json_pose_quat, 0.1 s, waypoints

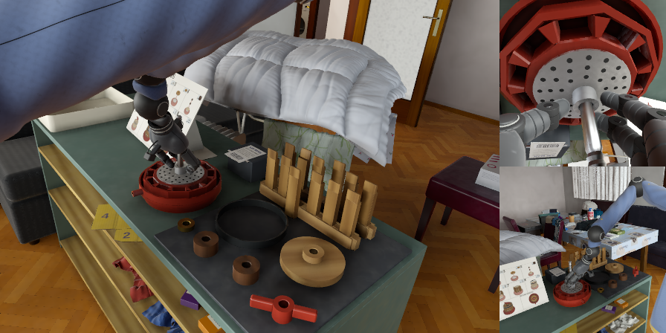R 686 206 97, 44 30 -85, -33 93 16, 33, tips 0 -28 176, 15 32 179, -15 22 177. Base. Camera 229 -636 600, 57 68 -47, 78 -62 6
{"arm": {"position": [0.686, 0.206, 0.097], "rotation": [0.248, -0.140, 0.951, 0.123], "gripper": 0.033, "thumb": [0.000, -0.028, 0.176], "index": [0.015, 0.032, 0.179], "middle": [-0.015, 0.022, 0.177]}, "base": [0.000, 0.000, 0.000]}

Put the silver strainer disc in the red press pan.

{"arm": {"position": [0.686, 0.205, 0.122], "rotation": [0.243, -0.140, 0.952, 0.125], "gripper": 0.048, "thumb": [0.000, -0.035, 0.176], "index": [0.015, 0.034, 0.178], "middle": [-0.015, 0.033, 0.177]}}
